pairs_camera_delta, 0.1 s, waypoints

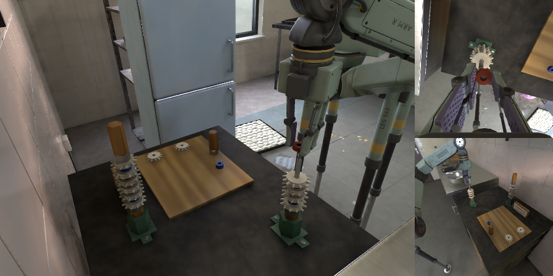R 173 3 515, 5 85 52, -74 -32 60, 23. Base. Camera 525, -5 -86 -51

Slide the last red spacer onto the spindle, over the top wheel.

position x=+2 y=+4 z=-3 rotation rx=-0.2 ry=+0.4 rz=+0.2 grip=-4 | base forward=+1 left=-1 turn_left=+0.0
